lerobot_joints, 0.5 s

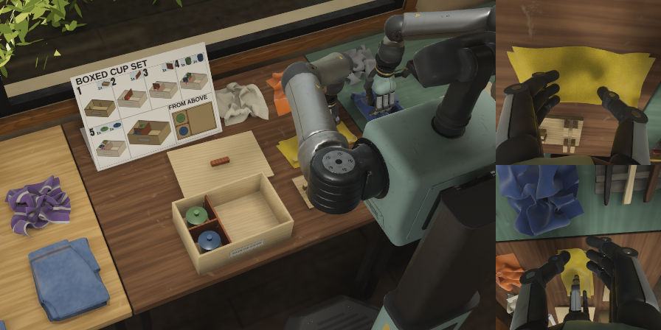R joints 94 41 -114 95 -68 1 -37, 538 -254 126, 0 0 -100, -100 -1 0, 24, tips 0 -22 145, 23 20 147, 0 20 147, -23 20 147. L joints 84 -13 -123 54 -60 12 -107, 553 -73 46, 0 1 -100, 1 -100 -1, 59, tips 0 40 145, 23 -37 147, 0 -38 147, -23 -38 147. Torso joints 786. Base. Camera -526 773 1554, 55 -30 -78, -42 -90 5
{"right_j1.pos": 93.5, "right_j2.pos": 40.9, "right_j3.pos": -114.4, "right_j4.pos": 94.8, "right_j5.pos": -67.6, "right_j6.pos": 0.7, "right_j7.pos": -37.1, "right_grip.pos": 19, "right_thumb_x.pos": 0.0, "right_thumb_y.pos": -21.8, "right_thumb_z.pos": 144.8, "right_index_x.pos": 23.0, "right_index_y.pos": 20.3, "right_index_z.pos": 147.1, "right_middle_x.pos": 0.0, "right_middle_y.pos": 20.0, "right_middle_z.pos": 146.8, "right_ring_x.pos": -23.0, "right_ring_y.pos": 19.6, "right_ring_z.pos": 146.8, "left_j1.pos": 83.7, "left_j2.pos": -13.0, "left_j3.pos": -123.4, "left_j4.pos": 54.0, "left_j5.pos": -60.4, "left_j6.pos": 12.2, "left_j7.pos": -107.4, "left_grip.pos": 47, "left_thumb_x.pos": 0.0, "left_thumb_y.pos": 39.5, "left_thumb_z.pos": 145.1, "left_index_x.pos": 23.0, "left_index_y.pos": -37.4, "left_index_z.pos": 146.6, "left_middle_x.pos": 0.0, "left_middle_y.pos": -37.7, "left_middle_z.pos": 146.9, "left_ring_x.pos": -23.0, "left_ring_y.pos": -37.5, "left_ring_z.pos": 146.7, "t1.pos": 786.2, "forward.pos": 0.0, "left.pos": 0.0, "turn_left.pos": 0.0}

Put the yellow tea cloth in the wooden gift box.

{"right_j1.pos": 93.4, "right_j2.pos": 40.9, "right_j3.pos": -114.5, "right_j4.pos": 94.7, "right_j5.pos": -67.5, "right_j6.pos": 0.6, "right_j7.pos": -37.1, "right_grip.pos": 20, "right_thumb_x.pos": 0.0, "right_thumb_y.pos": -22.1, "right_thumb_z.pos": 144.8, "right_index_x.pos": 23.0, "right_index_y.pos": 20.4, "right_index_z.pos": 147.1, "right_middle_x.pos": 0.0, "right_middle_y.pos": 19.9, "right_middle_z.pos": 147.0, "right_ring_x.pos": -23.0, "right_ring_y.pos": 19.7, "right_ring_z.pos": 146.8, "left_j1.pos": 79.0, "left_j2.pos": -14.6, "left_j3.pos": -122.4, "left_j4.pos": 47.2, "left_j5.pos": -61.5, "left_j6.pos": 10.4, "left_j7.pos": -112.0, "left_grip.pos": 47, "left_thumb_x.pos": 0.0, "left_thumb_y.pos": 39.9, "left_thumb_z.pos": 145.2, "left_index_x.pos": 23.0, "left_index_y.pos": -37.8, "left_index_z.pos": 146.6, "left_middle_x.pos": 0.0, "left_middle_y.pos": -38.0, "left_middle_z.pos": 146.9, "left_ring_x.pos": -23.0, "left_ring_y.pos": -37.8, "left_ring_z.pos": 146.7, "t1.pos": 786.9, "forward.pos": 0.0, "left.pos": 0.1, "turn_left.pos": 0.0}
